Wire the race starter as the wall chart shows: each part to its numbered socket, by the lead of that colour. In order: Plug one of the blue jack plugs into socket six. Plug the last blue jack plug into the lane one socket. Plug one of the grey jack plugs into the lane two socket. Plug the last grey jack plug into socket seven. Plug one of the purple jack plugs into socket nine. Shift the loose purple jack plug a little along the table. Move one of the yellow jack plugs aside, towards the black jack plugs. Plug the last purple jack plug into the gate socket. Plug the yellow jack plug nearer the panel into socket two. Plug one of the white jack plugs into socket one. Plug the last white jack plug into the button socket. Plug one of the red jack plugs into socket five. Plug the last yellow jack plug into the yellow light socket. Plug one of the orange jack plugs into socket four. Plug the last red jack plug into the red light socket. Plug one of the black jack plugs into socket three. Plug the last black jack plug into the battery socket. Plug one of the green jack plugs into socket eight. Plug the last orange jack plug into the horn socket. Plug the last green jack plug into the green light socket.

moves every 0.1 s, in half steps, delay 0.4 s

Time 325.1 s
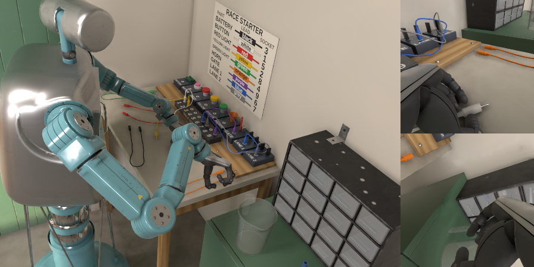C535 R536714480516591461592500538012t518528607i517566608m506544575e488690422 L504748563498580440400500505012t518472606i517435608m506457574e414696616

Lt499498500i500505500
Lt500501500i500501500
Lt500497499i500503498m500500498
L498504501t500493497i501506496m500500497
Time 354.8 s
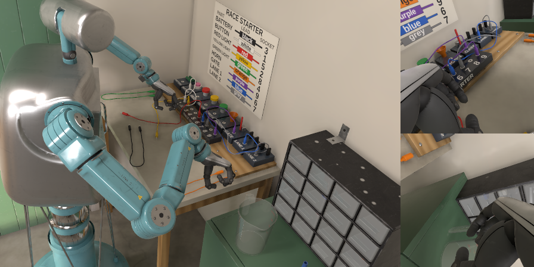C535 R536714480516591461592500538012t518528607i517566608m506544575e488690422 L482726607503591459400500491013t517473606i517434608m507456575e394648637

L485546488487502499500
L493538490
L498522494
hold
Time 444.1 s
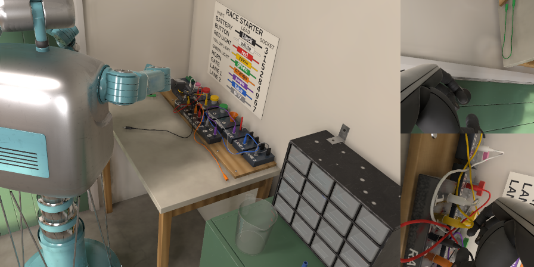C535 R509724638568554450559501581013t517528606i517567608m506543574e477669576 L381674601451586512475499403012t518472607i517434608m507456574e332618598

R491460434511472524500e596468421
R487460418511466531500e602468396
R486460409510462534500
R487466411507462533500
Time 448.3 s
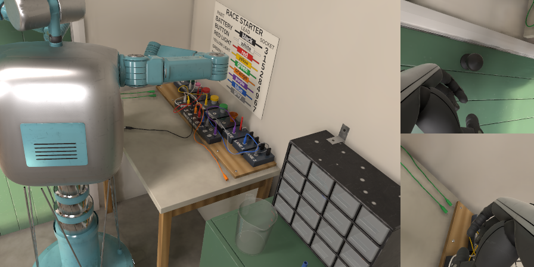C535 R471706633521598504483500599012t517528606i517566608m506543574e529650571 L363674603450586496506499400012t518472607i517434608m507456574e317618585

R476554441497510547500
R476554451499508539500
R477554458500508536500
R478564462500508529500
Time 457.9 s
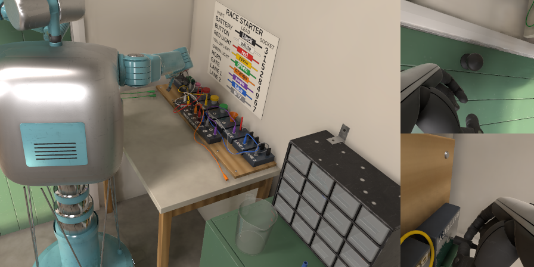C535 R499731704568554549442500581001t519534606i519556608m507545562e494662604 L363674603450586496506499400012t518472607i517434608m507456574e317618585

R505516497i501484489
R505518497
R502522496i503485490
R501524494
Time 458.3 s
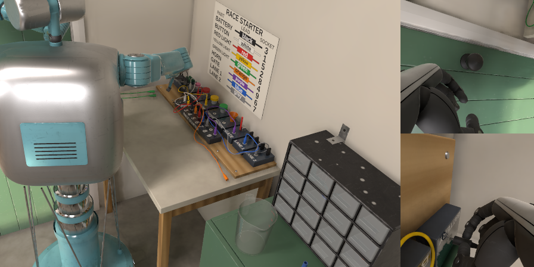C535 R499732704568555549442500581001t518535606i520556608m507545562e494663604 L363674603450586496506499400012t518472607i517434608m507456574e317618585

R501526494
R502528496e492510503
R504526495
hold
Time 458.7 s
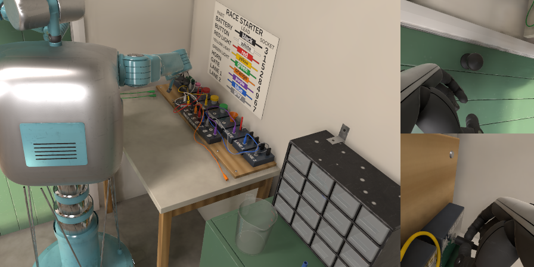C535 R500733704568554549442499581001t517535606i519556608m507545562e493664603 L363674603450586496506499400012t518472607i517434608m507456574e317618585

hold
R502506496
R502496499t505514493
R502494499
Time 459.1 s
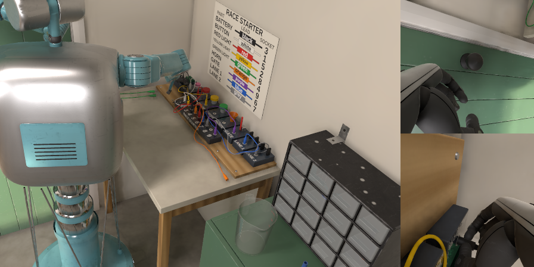C535 R500734704568554549442499581001t516535606i519557608m507545562e492665604 L363674603450586496506499400012t518472607i517434608m507456574e317618586

R502496499
hold
hold
Rt503511495i502487492
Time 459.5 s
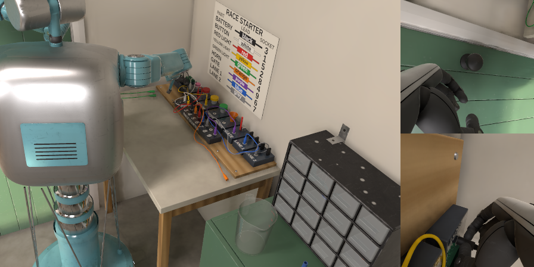C535 R500734704568555549441500581001t517535606i519557608m507545562e493664604 L363674604450586496506499400012t518472607i517434608m507456574e317618586

Rt501504499i501495498
Rt500499500i500501500
Rt500498500
Rt500497500i500502499
Rt500497501i499502499
Rt500494501i499507499m500499502
Rt499495500i498508500m500499505
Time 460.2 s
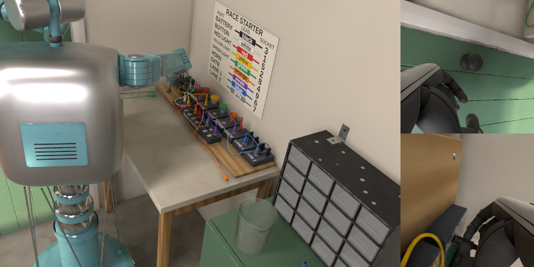C535 R500734704568555549442500581002t518535606i519558609m507545562e493664604 L363674603450586496506499400012t518472607i517434608m507456574e317618585

Ri499506500m500499506
Ri499502500m500500506
Rm500500506
R495496496m500499505
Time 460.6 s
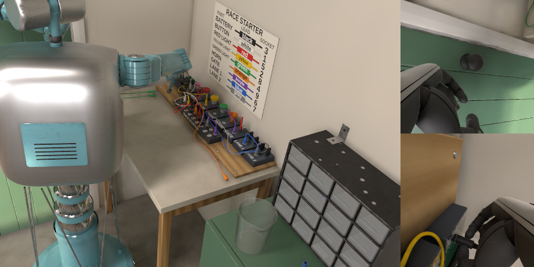C535 R500734704568554549442500581009t518530607i518563608m507545564e493664604 L363674603450586496506499400012t518472607i517434608m507456574e317618585

R490490492
R483476489
R480464487
R483450489
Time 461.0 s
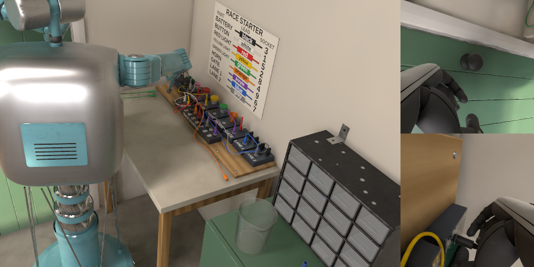C535 R500734704568555549442500581013t517528607i517566608m507544572e493664604 L363674603450586496506499400012t518472607i517434608m507456574e317618585

R488438489
R489424483498504504500
R490416473494508509500
R484412453492512513500
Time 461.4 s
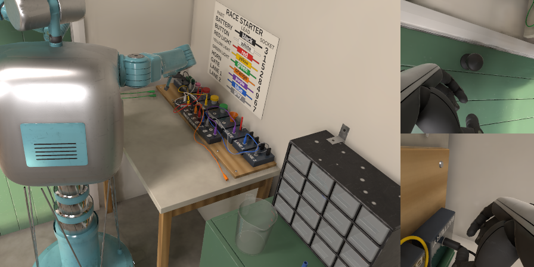C535 R496727702568554549441500581012t517528607i517566608m507543574e497659603 L363674603450586496506499400012t518472607i517434608m507456574e317618585

R476412434489516517500
R472416420487518520500
R469420413487518520500
R469426408489520519500
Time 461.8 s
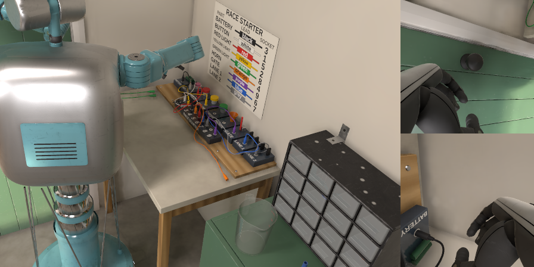C535 R493711697567559545445500583012t517528607i517566608m507543574e504648600 L363674603450586496506499400012t518472607i517434608m507456574e317618585

R469430408490520521500
R468432406490520521500e523472466
R468436406490520521500e520472468
R470442410491518520500
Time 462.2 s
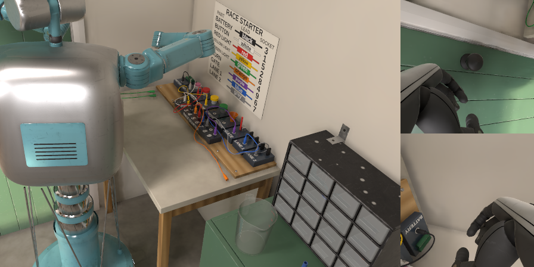C535 R487693678563571532455499589012t517528607i517566608m507543574e514637592 L363674603450586496506499400012t518472607i517434608m507456574e317618585

R474454419492516517500
R481466441494512513500
R488484463495508508500
R494494483
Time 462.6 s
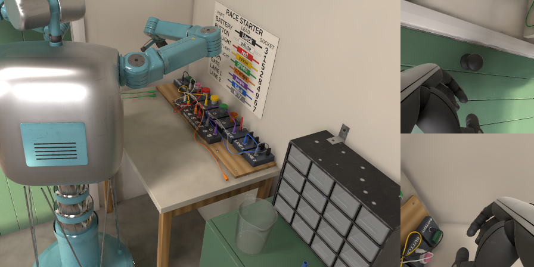C535 R480680657554582519468499595012t517528607i517566608m507543574e520631584 L363674603450586496506499400012t518472607i517434608m507456574e317618585

hold
hold
hold
hold
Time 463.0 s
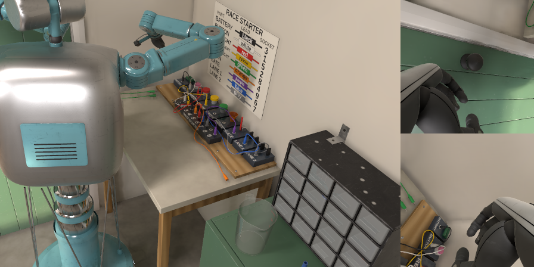C535 R476674646549586513474500597012t517528607i517566608m507543574e522630580 L363674603450586496506499400012t518472607i517434608m507456574e317618585

B500500496
B499500489
B498499482
B497498475
B497498467
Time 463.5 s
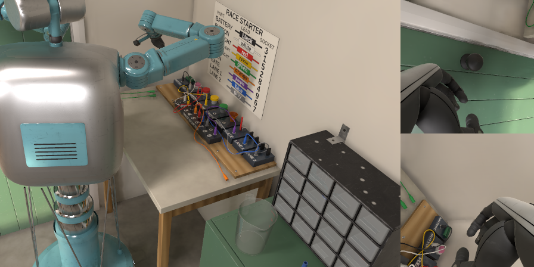C535 R476674646549587512475500597012t517528607i517566608m507543574e522630580 L363674603450586496506499400012t518472607i517434608m507456574e317618585

B497498460
B496497454
B495497449
B494497443
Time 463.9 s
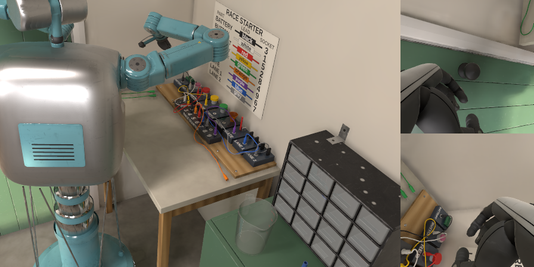C535 R485674640549587509481500598012t517528607i517566608m507543574e526630573 L370674605450586499499499400012t518472607i517434608m507456574e321618589

B494496438
B494496433
B494496429
B493496426
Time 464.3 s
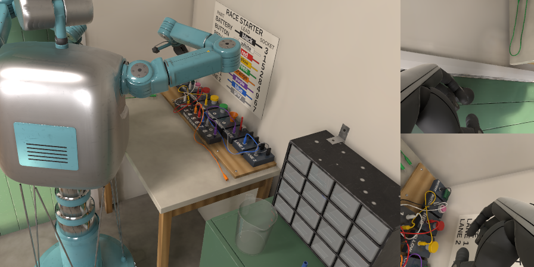C535 R505674625550587502496500600012t517528607i517566608m507543574e535630553 L385674607450586507485499401012t518472607i517434608m507456574e334618598

B492496423
B492495421
B493495420
B493496420
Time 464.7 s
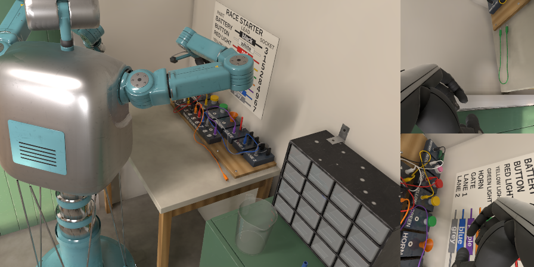C535 R528674598549587491518500598012t517528607i517566608m507543574e542630523 L408674607453586517464499407012t518472607i517434608m507456574e356618608

B492496420
B492495420
B493495421
B493496424
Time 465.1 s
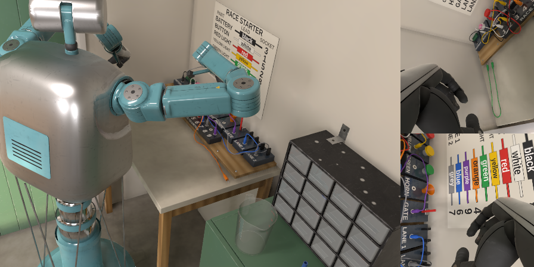C535 R548674561545587479541500591012t517528607i517566608m507543574e543630485 L433674599458586528442499419012t518472607i517434608m507456574e383618614

R499500503 B493496427
B493496430
B494496434
B494497438
